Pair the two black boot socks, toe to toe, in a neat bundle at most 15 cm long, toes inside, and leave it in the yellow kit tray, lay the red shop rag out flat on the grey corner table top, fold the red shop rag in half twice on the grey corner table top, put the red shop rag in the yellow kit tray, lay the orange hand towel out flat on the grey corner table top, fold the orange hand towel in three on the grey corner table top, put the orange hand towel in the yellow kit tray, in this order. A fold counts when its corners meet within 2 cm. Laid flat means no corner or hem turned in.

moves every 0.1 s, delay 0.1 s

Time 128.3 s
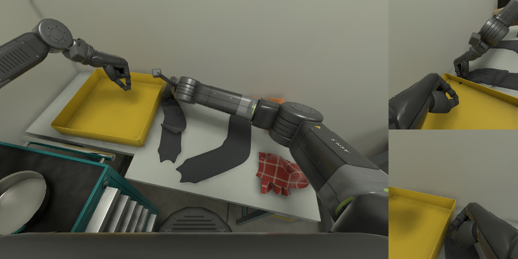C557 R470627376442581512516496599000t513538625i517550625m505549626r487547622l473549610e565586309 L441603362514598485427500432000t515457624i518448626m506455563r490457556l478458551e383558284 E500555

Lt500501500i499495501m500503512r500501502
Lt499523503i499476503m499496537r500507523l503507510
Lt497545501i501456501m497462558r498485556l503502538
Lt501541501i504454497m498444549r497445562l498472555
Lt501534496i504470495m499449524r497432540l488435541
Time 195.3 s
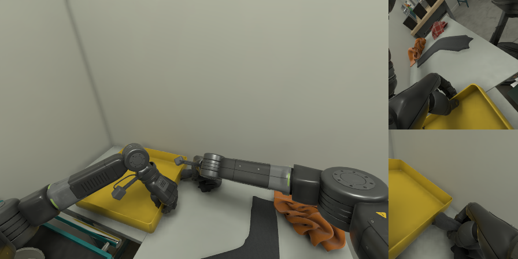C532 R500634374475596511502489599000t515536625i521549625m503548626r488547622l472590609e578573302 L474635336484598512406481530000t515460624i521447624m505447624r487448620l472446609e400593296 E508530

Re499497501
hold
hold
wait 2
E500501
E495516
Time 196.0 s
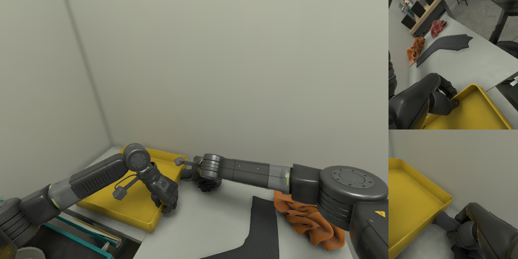C532 R500634374475596511502489599000t515536625i521549625m503548626r488547622l472590609e578573303 L474635337482598513407479530000t516460624i522448624m505447624r487449620l472446609e400593296 E508530

Lt502474488i499507497m499506497 E486544
E476574
E471590
E473583
E482556
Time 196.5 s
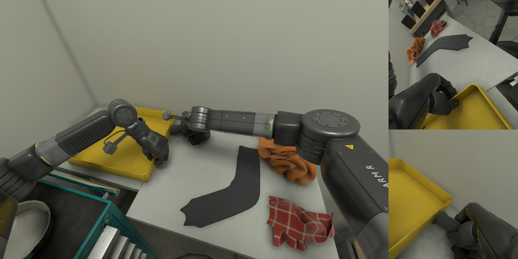C549 R487628375474596509494489599000t515536625i521549625m503548626r488547622l472590609e570566311 L464628336481598511405479521000t515460624i521447623m504447624r487449620l472446609e394586289 E503547

hold
hold
hold
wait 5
R500497499500500501500
R499495500499499502500 L500503499
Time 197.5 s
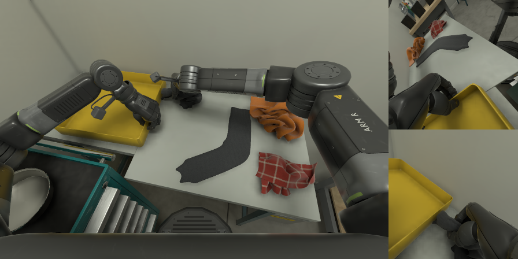C557 R480625376473596508489489599000t515536625i521549625m503548626r488547622l472590609e567564316 L459625336481598511404479517000t515460624i521447623m504447624r487449620l472446609e391583285 E500555

R496492501499497503500 L500502499
R495490502500496504500
R493488501500495505500
R493488501499496506500
R492488502499496505500
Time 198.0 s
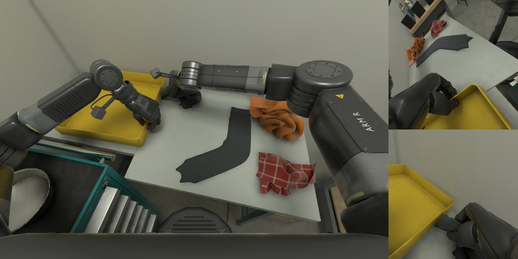C557 R478622376468595505485489598000t515536625i521549625m503548626r488547622l472590609e567563316 L459625336481598510404479517000t515460624i522447624m504447624r487449620l472446609e392583285 E500555

R492489502499496505500
R491489502500497505500
R492490501500498505500
R492491501500498504500
R494491501499498503500
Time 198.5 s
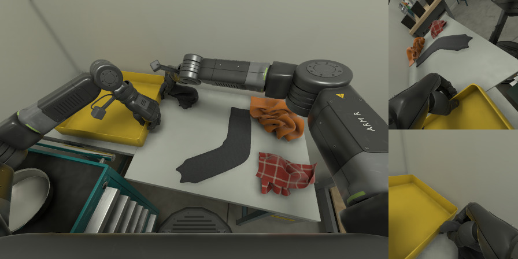C557 R473618377461592502481489598000t515536625i521549625m503548626r488547622l472590609e566563316 L460625335481598510404479517000t515460624i522447624m504447624r487449620l472446609e391583285 E500555

R496490501
R497489500
R498490499
R499490499 L500502499
R499490499
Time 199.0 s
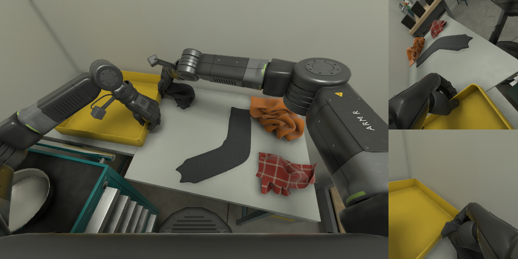C557 R470614378459591501479490597000t514536625i521549625m503548626r488547622l472590609e565561316 L460625335481598511404479517000t516460624i521447624m504447624r487449620l472446609e391583285 E500555

R499490499
R500492499
R500493500e500494500 L500504499500499500500
Re500495500
hold
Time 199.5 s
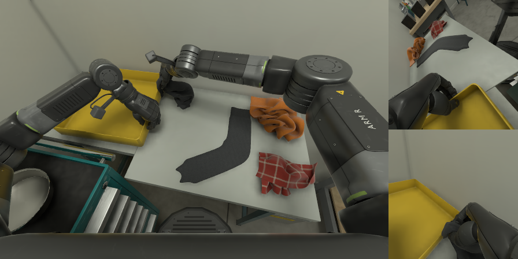C557 R470612378459591501479490597000t514536625i521549625m503548626r488547622l472590609e565560316 L460625336481598511404479517000t516460624i521448623m504447624r488449620l472446609e391583285 E500555

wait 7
R503498498500500500500
R505500498501501498500
R509502498501503496500
R511504497501504494500
R513506497501504493500
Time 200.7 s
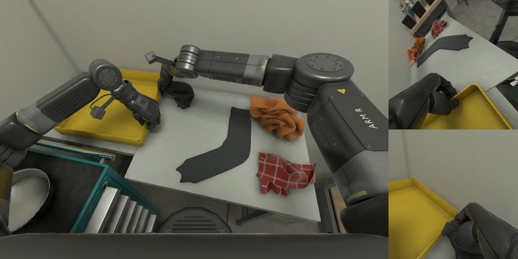C557 R471613378461592502481489597000t514536625i521549625m503548626r488547622l472590609e565559316 L459625336481598511404479517000t516460624i521447623m504447624r488449620l472446609e391583285 E500555

R514507497501505492500
R514508497501505492500
R514508497501505493500
R514509497501505493500
R514510498500506493500
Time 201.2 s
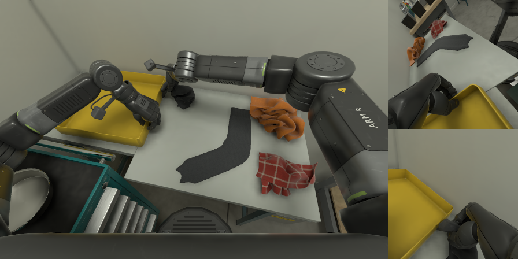C557 R477617377472596507487489599000t515536625i521549625m503548626r488547622l472590609e565559316 L460625335481598511404480517000t515460624i521447623m504447624r487448620l472446609e391583285 E500555

R513510498500506493500e496497500
R512510498500506494500
R512508498501504495500
R511508498501503496500
R511507498500502497500
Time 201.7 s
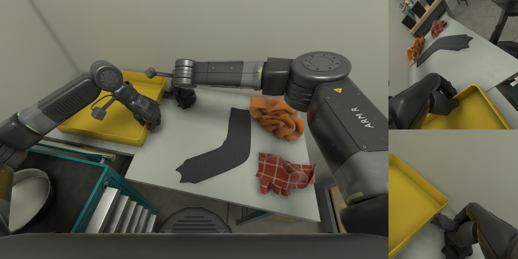C557 R483622377483598510495489599000t515536625i521549625m503548626r488547622l472590609e564559316 L460626335481598510404480517000t515460624i521447623m504447624r487448620l472446609e392583285 E500555

R510506498
R510505499 Lt503474488i499506498m501508497r501508495
R509505499
R508504499
R506502499 Lr502507496
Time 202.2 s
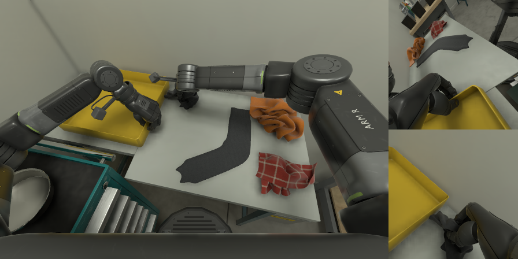C557 R487626377486598510496489599000t515536625i521549625m503548626r488547622l472590609e566561316 L460626335481598511404480517000t515460624i521447624m504446625r487447620l472446609e392584285 E500555

hold
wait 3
R501498500
R500496500500499501500
R498494500
R496491500500498502500
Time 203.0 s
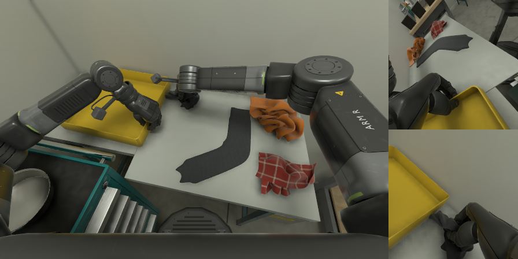C557 R487626377485598510496489599000t515536625i521549625m503548626r488547622l472590609e566561316 L460626335481598511404480517000t515460624i521447624m504446625r488446620l472446609e391584285 E500555

R494490501500498502500
R493489501500498502500
R493489501500498502500
R493489501500497503500
R493489501500497504500
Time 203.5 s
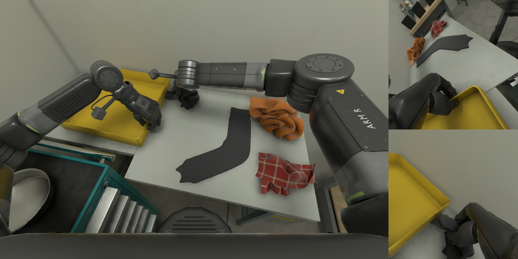C557 R484622377483598509494490599000t515536625i521549625m503548626r488547622l472590609e565560316 L460626335481598511404480517000t515460624i521447624m504446625r488446620l472446609e391584285 E500555

R493490501500497504500
R492490501500497505500e499496501 Lt504474488m500508496r501507496
R492491501500497505500
R491491501499496505500
R491491501499496505500
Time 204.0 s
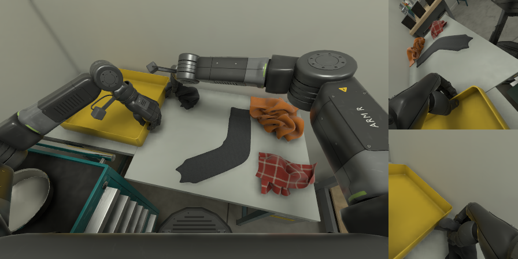C557 R480618378476597508490489599000t515536625i521549625m503548626r488547622l472590609e565558316 L460625335481598511404480517000t515460624i521447624m504446625r488446620l472446609e391583285 E500555

R491491501499496505500
R492492502500497505500
R491492502500497506500
R491493501500496506500
R491493501499496506500
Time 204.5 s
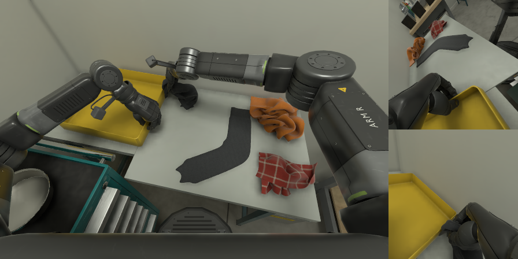C557 R475615379468595505484489598000t515536625i521549625m503548626r488547622l472590609e565559316 L460625335481598511404480517000t515460624i521447624m504446625r488446619l472446609e391583285 E500555

R492494501499497505500 Lt505474488m501509496r501505497
R492494501499497505500
R493495500499498504500
R495495500500498504500
R497495500500499503500
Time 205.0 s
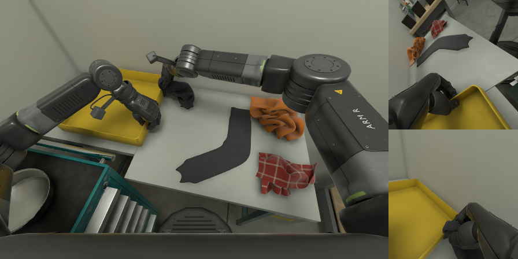C557 R471613380460592502480490597000t515536625i521549625m503548626r488547622l472590609e564560316 L459625336481598511404479517000t516460624i521447624m504447624r488447619l472446609e391583285 E500555

R499496500500499502500
Lt504473487m500507496r500503498
hold
hold
Lm501508496r500502499
hold
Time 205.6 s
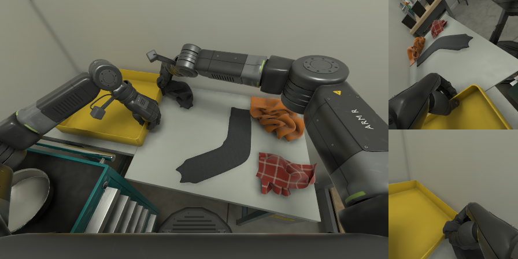C557 R470613380458591501479489597000t515536625i521549625m503548626r488547622l472590609e563561316 L459625336481598511404479516000t516460624i521447624m504447624r488448618l472446609e391583285 E500555

hold
Li499506497m500507497
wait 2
R503498498500501499500
R505500497500502497500
R509502497501504495500 Lr501501500
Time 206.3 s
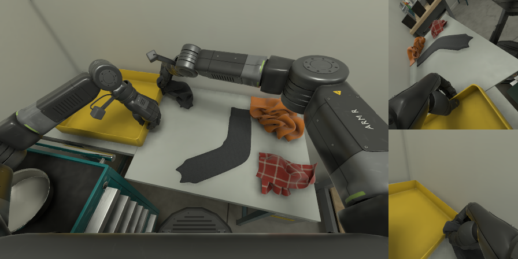C557 R470613380459591501479489597000t515536625i521549625m503548626r488547622l472590609e564561316 L459625336481598511404479516000t516460624i520447623m505447624r488447618l472446609e391583285 E500555

R512504496501506493500
R515505496502507491500
R516507495502507490500e498492501
R515508495501508491500
R514510496500509491500
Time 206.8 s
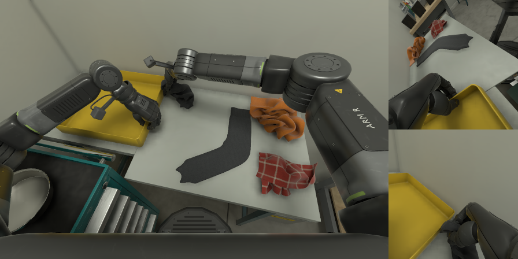C557 R475616379470595507487489599000t515536625i521549625m503548626r488547622l472590609e564559316 L459625335481598511404479517000t516459624i520447623m505446625r488446619l472446609e391583285 E500555

R513511496500509492500 Lt503474488m500509496
R513513497500509492500
R511513497500509494500
R510513497500508495500
R508512498500506496500
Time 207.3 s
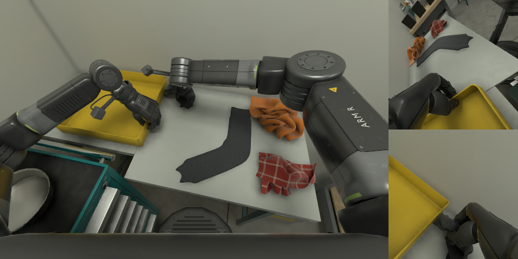C557 R481622378483598510500490599000t515536625i521549625m503548626r488547622l472590609e561559316 L459625336481598511404479517000t516459624i520447623m505446625r488446619l472446609e391583285 E500555

R508511498500505497500
R507509499500504497500
R506508499500504498500
R505506499500503498500
R503505499500502499500
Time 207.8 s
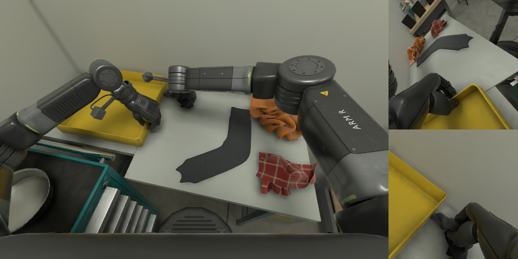C557 R485627378490599511508489599000t515536625i521549625m503548626r488547622l472590609e558561316 L459625336481598511404479517000t516459624i520447623m505446625r488446619l472446609e391583285 E500555

hold
R502501499
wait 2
R501500499
R499500500
R497500500 Lt504474488m500510495r500502499
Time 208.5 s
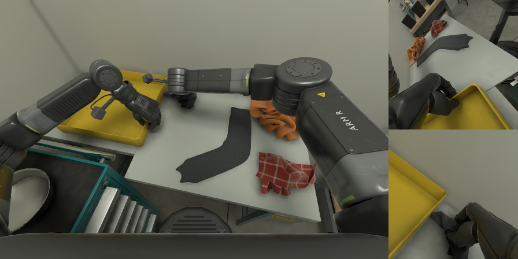C557 R485628378491599512510489599000t515536625i521549625m503548626r488547622l472590609e558562316 L459625336481598511404479517000t516459624i520447623m505446625r488446619l472446609e391583285 E500555

R495500500
R495499500
R496499500
hold
hold
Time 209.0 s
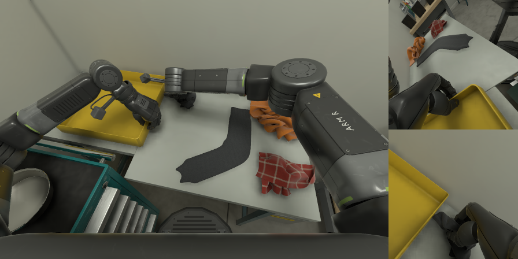C557 R483628378491599511510489599000t515536625i521549625m503548626r488547622l472590609e555563316 L459625336481598511404479517000t516459624i520447623m505446624r488446619l472446609e391583285 E500555

R500499499
Lr500501500
hold
R501499499500499501500
R500499497499497502500
R499498495498493503500e510496500
R497498492497488504500e514496500
R497498491496484506500e519497500
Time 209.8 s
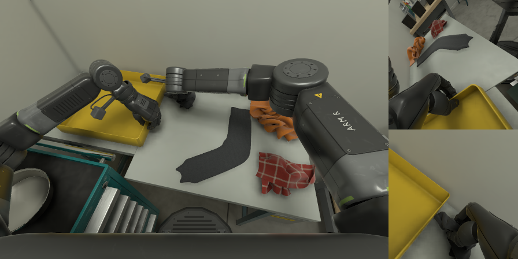C557 R482628377489599510506491599000t515536625i521549625m503548626r488547622l472590609e557562316 L459625336481598511404479517000t516459624i520447623m505446624r488446619l472446609e391583285 E500555

R497499490495482507500
R496498490495481507500
R495497490495482507500
R495498490495482506500
R495498490495484506500
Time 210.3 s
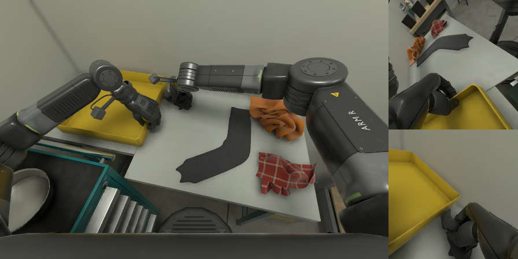C557 R479628373478598498478497598000t515536625i521549625m503548626r488547622l472590609e565562316 L459625336481598511404479517000t516459624i520447623m505446624r488446619l472446609e391583285 E500555

R494498490495486505500
R494498491495489504500
R494498491496490503500
R494499491496491502500
R494499491497492502500
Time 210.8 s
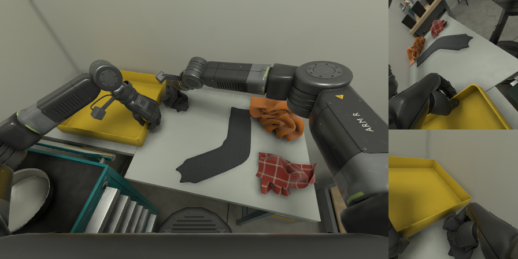C557 R476627368473595484457503590000t515537625i521549625m503548626r488547622l472590609e567564315 L459625336481598511404479517000t516459624i520447623m505446624r488446619l472446609e391583285 E500555

R496499493497495502500
R497499493498497502500
R498499494 Lm500511494
R498499494500499500500e498496501
R499499495
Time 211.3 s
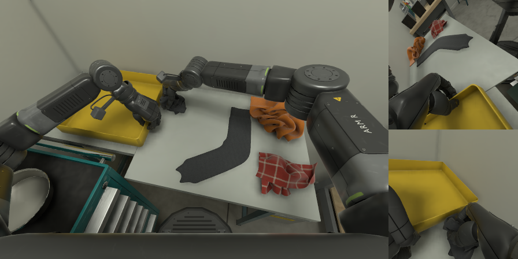C557 R474627364472594478450505587000t515537625i521549625m503548626r488547622l472590609e567565315 L459625336481598511404479517000t516459624i520447623m506446624r488446619l472446609e391583285 E500555

R499499495
R499500494
R499499494
R499499495
R499499496
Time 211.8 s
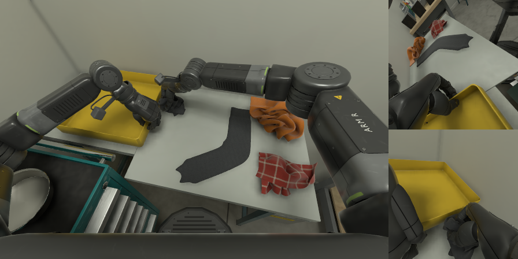C557 R473627362473594479450505586000t515537625i521549625m503548626r488547622l472590609e567564315 L459626336481598511404479516000t516459624i520447623m506446624r488446619l472446609e391583285 E500555

R499499497
R500499497
hold
hold
hold
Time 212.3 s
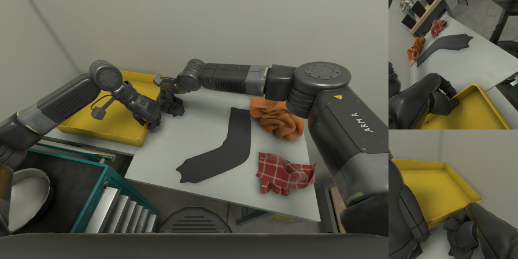C557 R472627361473594478450505586000t515537625i521549625m503548626r488547622l472590609e567564315 L459625336481598511404479516000t516460624i521446624m506446624r488446619l472446609e391583285 E500555

L501501498t503480491i500505498m499509495r500501500
L501499498t501493498i500502500m499503499r500501500
Lt500501500i500499500m500499500r500499500l500499500
Lt500501500i500499500m501499500r500498500l500498500
Lt500501500i500498500m501498500r500497500l500497500
L500499499t500501500i500497500m501498500r500497500l500497500
Lt500507499i500493500m500494500r500494501l500494500
Lt500511500i500489501m499492500r500490501l500492500
Lm499492500r500492502l500493500
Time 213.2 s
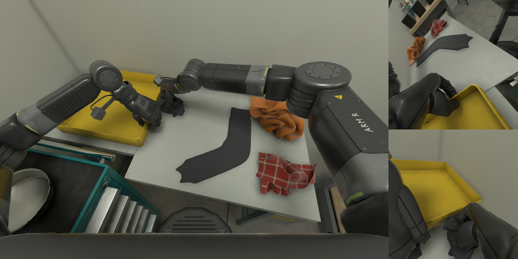C557 R472627361473594478450505586000t515537625i521549625m503548626r488547622l472590609e567564315 L459626335481598510404479516006t516463624i521442624m507442625r488442620l473442609e391583285 E500555

Li500496501m498495500l500492500
Lm498497501
Li500500501r500499500
hold
L501497499
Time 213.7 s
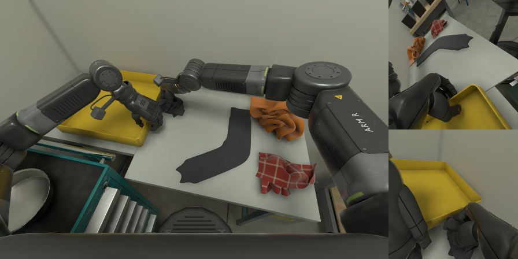C557 R472627361473594478450505586000t515537625i521549625m503548626r488547622l472590609e567564315 L459626335481598510404479516024t516473624i521434626m504433626r488433621l473431609e391583285 E500555

L501492499500500499500
L501485499500499498500
L500477499499498496500
L497474502499498495500
L491475507499497494500
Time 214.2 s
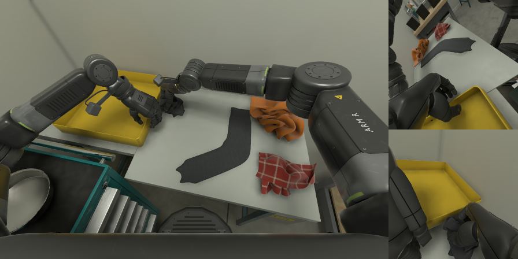C557 R472627361473594478450505586000t515537625i521549625m503548626r488547622l472590609e567564315 L459620335484598510403483515024t516473624i521434626m504433626r488433621l473431609e390582285 E500555

L481482515499496493500
L471492523499495492500
L464500529499495491500
L461504531499495491500
L462507529500495492500
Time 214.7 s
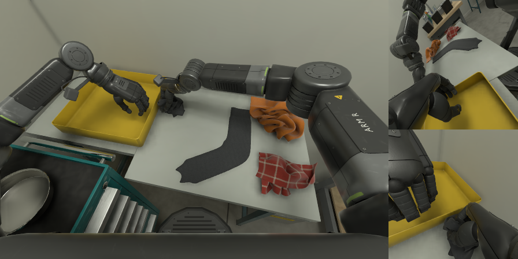C557 R472627361473594478450505586000t515537625i521549625m503548626r488547622l472590609e567564315 L448615345497600507400496508024t516473624i521434626m504433626r488433621l473431609e388580283 E500555

L466512524500496494500
L473519517500497496500
L479525510
L485526505
L489524502e501504499
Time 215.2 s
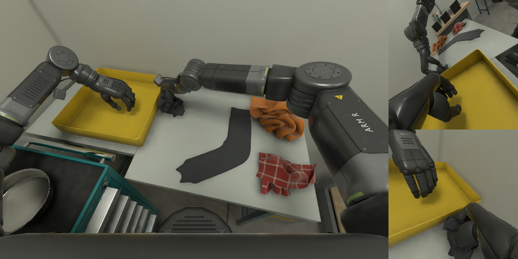C557 R473627361473594478450505586000t515537625i521549625m503548626r488547622l472590609e567564315 L434623354505600506400505503024t516473624i521434626m504433626r488433621l473431609e388582282 E500555

L494519501
L497514499
L500508499
L501505499
L501505499t499500500
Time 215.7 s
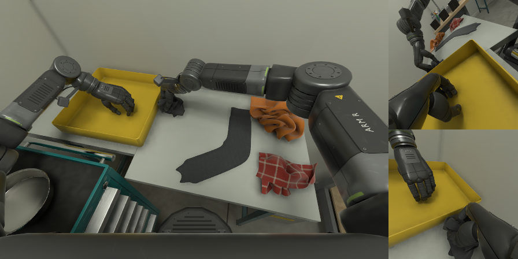C557 R473627361473594479450505586000t515537625i521549625m503548626r488547622l472590609e567564315 L431630355504600507400504503024t516473624i521434626m504433626r488433621l473431609e389583282 E500555

hold
hold
R500499499
R499497497
R498495494
R497493492
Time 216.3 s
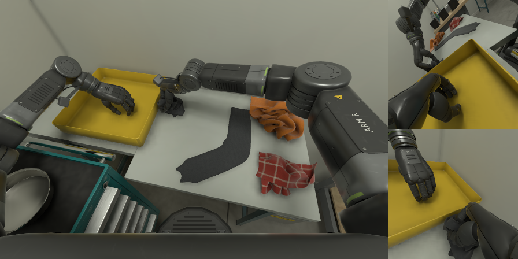C557 R472627361473594478450505586000t515537625i521549625m503548626r488547622l472590609e567564316 L431630355504600507400504503024t516472624i521434626m504433626r488433621l473431609e389584282 E500555

R497492491 Lt498501501
R497491491
R497492490
R497493489500501501500
R497494487
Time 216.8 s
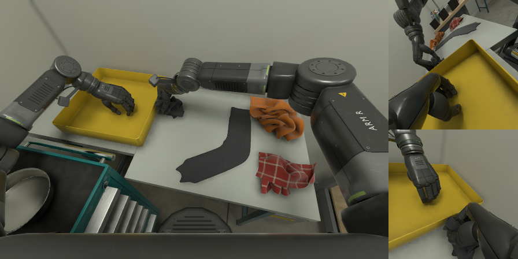C557 R470624357473594479450505586000t515537625i521549625m503548626r488547622l472590609e568562316 L431630355504600507400503503024t516472625i521434626m504433626r488433621l473431609e389583282 E500555

R497494487501502502500 Lt498502500
R497495486501502502500 Lt497502500
R497495485501502502500
R497496484501502502500e503497500
R497496485501502502500
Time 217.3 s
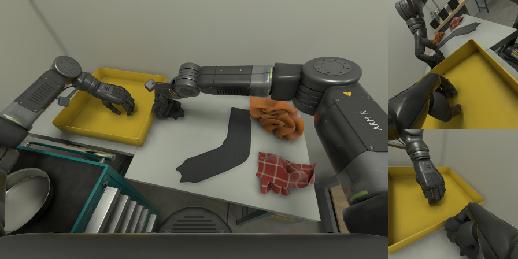C557 R469622351470593481453503588000t515537625i521549625m503548626r488547622l472590609e570561316 L431630355504600507400503503024t516473624i521434626m504433626r488433621l473431609e389583282 E500555

R498496485501502502500
R498496487501502502500
R499496489
R499497492500501501500
Lt497502500
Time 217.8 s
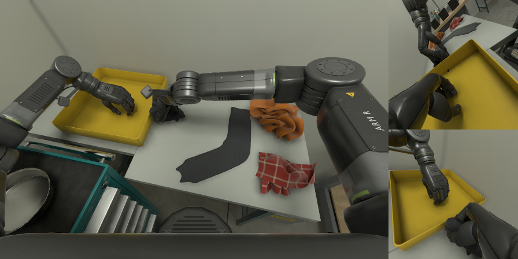C557 R467620345467593483455500589000t515537625i521549625m503548626r488547622l472590609e571561316 L431630355504600507400503503024t515473624i521434626m504433626r488433621l473431609e389583282 E500555

hold
hold
hold
Lt496502501
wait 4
R500497499
R499496497
R498495494
